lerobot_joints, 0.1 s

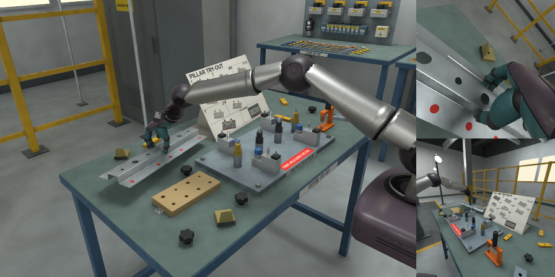R joints -7 67 26 41 -34 39 16, 799 222 55, 0 0 -100, 97 25 0, 39, tips 14 20 124, 23 74 126, 6 74 125, -10 42 56, -22 42 51. Torso joints 685. Base. Camera -51 794 591, 65 -62 -45, -70 -71 -4
{"j1.pos": -7.0, "j2.pos": 67.2, "j3.pos": 25.7, "j4.pos": 41.3, "j5.pos": -34.2, "j6.pos": 38.8, "j7.pos": 15.6, "grip.pos": 41, "thumb_x.pos": 14.5, "thumb_y.pos": 20.0, "thumb_z.pos": 124.1, "index_x.pos": 23.2, "index_y.pos": 74.3, "index_z.pos": 125.6, "middle_x.pos": 5.9, "middle_y.pos": 74.3, "middle_z.pos": 125.2, "ring_x.pos": -10.0, "ring_y.pos": 42.4, "ring_z.pos": 55.9, "little_x.pos": -21.7, "little_y.pos": 41.5, "little_z.pos": 51.3, "t1.pos": 685.0, "forward.pos": 0.0, "left.pos": 0.0, "turn_left.pos": 0.0}

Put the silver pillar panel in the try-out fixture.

{"j1.pos": -7.7, "j2.pos": 63.5, "j3.pos": 24.5, "j4.pos": 42.3, "j5.pos": -34.0, "j6.pos": 41.3, "j7.pos": 18.3, "grip.pos": 25, "thumb_x.pos": 15.9, "thumb_y.pos": 49.7, "thumb_z.pos": 114.3, "index_x.pos": 21.8, "index_y.pos": 58.4, "index_z.pos": 122.0, "middle_x.pos": 6.0, "middle_y.pos": 59.5, "middle_z.pos": 120.8, "ring_x.pos": -10.1, "ring_y.pos": 42.6, "ring_z.pos": 55.7, "little_x.pos": -21.1, "little_y.pos": 40.6, "little_z.pos": 52.0, "t1.pos": 685.4, "forward.pos": 0.1, "left.pos": 0.0, "turn_left.pos": 0.0}
